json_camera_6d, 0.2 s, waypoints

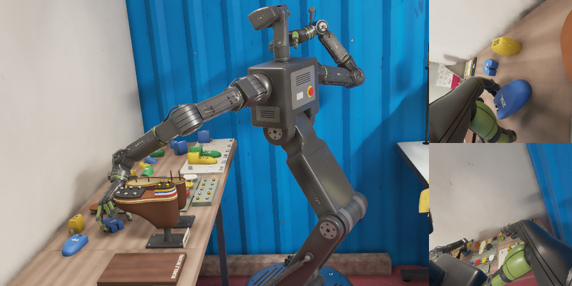R 306 -431 2071, -43 65 -63, -88 -14 46, 96, tips 15 -12 123, 21 106 124, 4 106 125, -13 107 122, -28 104 102. L -329 271 1586, 40 91 -8, 74 -27 62, 78, tips 15 0 124, 24 -93 125, 7 -93 125, -10 -40 66, -22 -39 60. Base. Camera 694, -9 -95 -29
{"right": {"position": [0.306, -0.431, 2.071], "rotation": [-0.210, -0.746, -0.632, -0.880, -0.138, 0.455], "gripper": 0.096, "thumb": [0.015, -0.012, 0.123], "index": [0.021, 0.106, 0.124], "middle": [0.004, 0.106, 0.125], "ring": [-0.013, 0.107, 0.122], "little": [-0.028, 0.104, 0.102]}, "left": {"position": [-0.329, 0.271, 1.586], "rotation": [-0.545, 0.313, 0.778, 0.735, -0.267, 0.623], "gripper": 0.078, "thumb": [0.015, 0.000, 0.124], "index": [0.024, -0.093, 0.125], "middle": [0.007, -0.093, 0.125], "ring": [-0.010, -0.040, 0.066], "little": [-0.022, -0.039, 0.060]}, "base": [0.000, 0.000, 0.000]}

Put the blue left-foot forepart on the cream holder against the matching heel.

{"right": {"position": [0.306, -0.431, 2.070], "rotation": [-0.210, -0.747, -0.631, -0.880, -0.137, 0.455], "gripper": 0.096, "thumb": [0.015, -0.012, 0.123], "index": [0.021, 0.106, 0.124], "middle": [0.004, 0.106, 0.125], "ring": [-0.013, 0.107, 0.122], "little": [-0.028, 0.104, 0.102]}, "left": {"position": [-0.329, 0.271, 1.586], "rotation": [-0.545, 0.313, 0.778, 0.735, -0.267, 0.623], "gripper": 0.076, "thumb": [0.015, -0.003, 0.124], "index": [0.024, -0.090, 0.125], "middle": [0.007, -0.090, 0.125], "ring": [-0.010, -0.041, 0.065], "little": [-0.021, -0.039, 0.060]}, "base": [0.000, 0.000, 0.000]}
